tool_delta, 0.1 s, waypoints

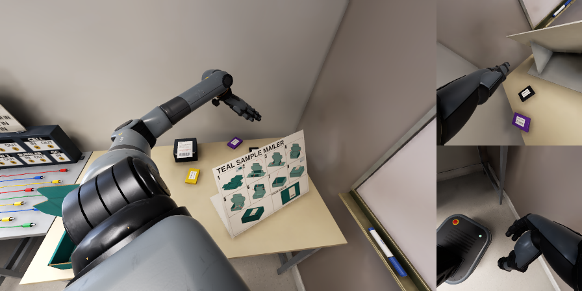R 295 850 -208, -54 82 -17, 63 53 57, 52, tips 17 12 124, 27 80 125, 6 81 125, -16 81 121. L 84 475 627, -1 100 4, -100 -1 -7, 28, tips 58 -103 74, 33 -143 97, 6 -153 102, -22 -142 100. Base. Head 50 45. Camera 1576, 0 71 71, 100 0 0

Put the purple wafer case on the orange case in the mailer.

R500500500500500500499t500500500i500499500m500500500r500499500 L509524539497503474499t500500500i500500500m500500500r500497496 B500500500 E497500
